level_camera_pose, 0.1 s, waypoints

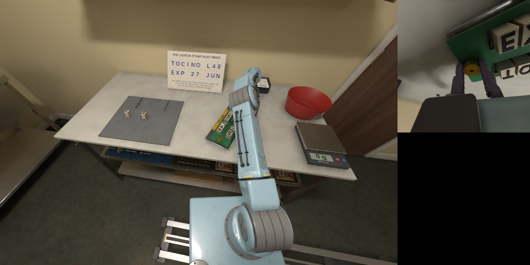R 295 605 738, 0 100 1, -69 1 -73, 27. Base. Camera 1450, 0 78 63, 100 0 0
R574651435500600501431501427027 B500500500

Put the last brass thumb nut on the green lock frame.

R574651435500600500432500427038 B500501500
